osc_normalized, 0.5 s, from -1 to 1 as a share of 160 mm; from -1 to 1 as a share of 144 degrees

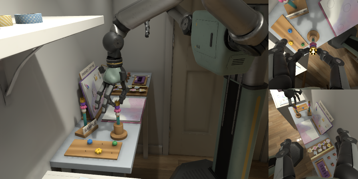R 415 -234 372, 53 43 -73, 71 -69 11, 126, tips 0 -75 145, 23 74 147, 0 74 147, -23 74 147. L 579 147 157, 0 1 -100, -88 -48 0, 16, tips 0 18 144, 23 -78 145, 0 -16 146, -23 -78 145. Camera 677 929 519, -20 -91 -37, -98 22 -2

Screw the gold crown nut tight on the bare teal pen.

[0.000, 0.000, 0.000, 0.000, 0.000, 0.000, -1.00, 0.000, 0.000, 0.000, 0.000, 0.000, 0.000, 0.000, 0.000, 0.000, 0.000, 0.000, 0.000, 0.001, 0.000, 0.003, -0.003, 0.000, 0.035, 0.70, 0.000, 0.049, 0.015, 0.000, 0.000, 0.000, 0.000, -0.079, 0.025, 0.000, 0.000, 0.000]
